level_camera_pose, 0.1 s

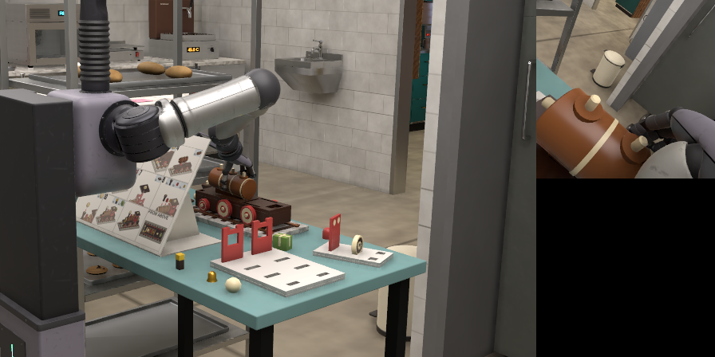R -83 511 2162, -19 96 22, 70 -2 72, 49, tips 13 10 104, 18 72 105, 3 71 105, -10 72 102. Base. Camera 615, 1 22 97, 100 -2 0
R479628791481596522570498572049t500500500i500500500m500500500r500500500 B500500500

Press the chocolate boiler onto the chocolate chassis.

R479629790481596521570499572035t500501500i500499500m500499500
